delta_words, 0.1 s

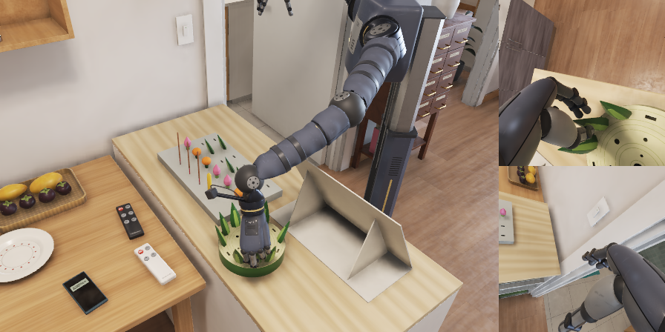R 109 504 1662, 0 100 0, -100 0 6, 96, tips 15 -12 123, 21 106 124, 4 106 125, -13 107 122, -28 104 102. L 25 863 754, 19 95 24, 7 -25 97, 17, tips 16 -30 125, 24 -62 126, 7 -63 125, -10 -41 62, -21 -40 56. Base. Camera 959, 1 60 80, 100 -2 0

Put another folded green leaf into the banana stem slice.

R right 0 L up 33 near 5 tipaway 0 open 4t500501499i500497500m500498500r500501503l500501502 B500500500
